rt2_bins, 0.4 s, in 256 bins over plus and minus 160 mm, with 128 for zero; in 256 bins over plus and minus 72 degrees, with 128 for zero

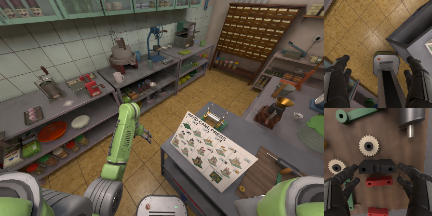R 159 -778 53, 0 0 -100, 53 -85 0, 92, tips 18 -54 146, 18 54 147, -18 55 147, -18 -54 147. L 434 148 134, 0 0 -100, 0 -100 0, 126, tips 18 74 147, 18 -74 147, -18 -74 147, -18 74 147. Base. Camera 112 -2 748, 69 1 -72, 1 -100 0

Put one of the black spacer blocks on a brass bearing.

0 128 128 125 128 128 128 75 128 132 128 128 125 128 128 126 128 128 130 128 128 128 128 128 128 128 0 128 128 128 128 128 128 128 128 128 128 128 128 128 128 128
